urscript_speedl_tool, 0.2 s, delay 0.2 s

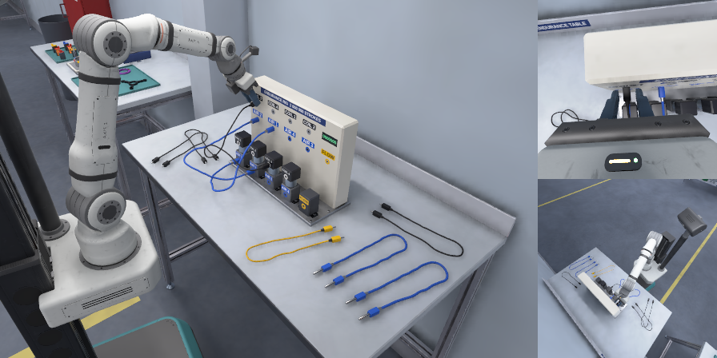R -53 566 1238, 39 87 31, 62 0 -79, 29. Base. Camera 811, 0 58 81, 100 0 0

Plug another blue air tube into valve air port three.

speedl(in_tool([-0.063, 0.006, -0.164, -0.22, 0.00, 0.38]), a=5)
rq_move(187)
set_base([0.000, 0.000, 0.00])
